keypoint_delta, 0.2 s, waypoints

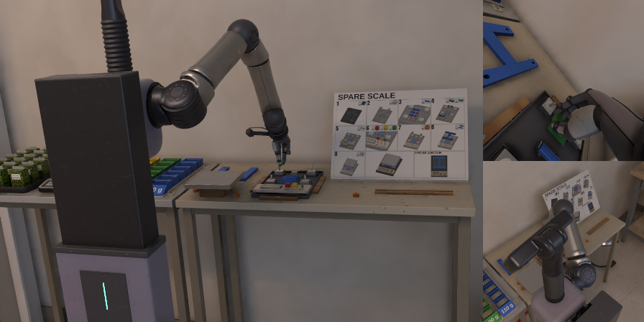R 92 488 1825, 0 100 0, 30 -1 95, 8, tips 13 29 104, 21 49 105, 6 50 105, -8 35 48. Base. Camera 550, -2 25 97, 100 8 0

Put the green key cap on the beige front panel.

R521500427501500505497500489t502509497i499494498m500496498r500501499 B500501500
